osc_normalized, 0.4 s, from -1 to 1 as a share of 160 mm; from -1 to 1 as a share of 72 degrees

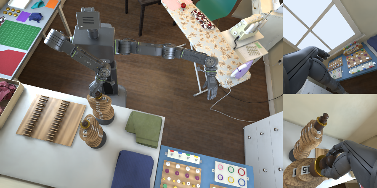R 408 43 497, 1 0 -100, 68 -74 0, 31, tips 12 16 104, 20 59 105, 4 60 105, -9 35 47, -18 35 43. L 400 757 560, 30 3 -95, -95 -9 -30, 81, tips 13 10 103, 18 -89 104, 3 -90 105, -11 -90 102, -24 -88 86. Base. Camera 896 248 1569, -42 7 -90, 0 100 8

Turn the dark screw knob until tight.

[-0.001, -0.005, 0.000, 0.000, 0.000, -0.031, 0.06, -0.009, -0.069, 0.010, 0.003, 0.038, 0.004, 0.000, 0.043, 0.006, 0.000, 0.000, 0.000, -0.001, -0.009, 0.000, 0.001, -0.002, 0.002, 0.000, 0.000, 0.000, -1.00, 0.000, 0.000, 0.000, 0.000, 0.000, 0.000, 0.000, 0.000, 0.000, 0.000, 0.000, 0.000, 0.000, 0.000, 0.000, 0.000, 0.000, 0.000]
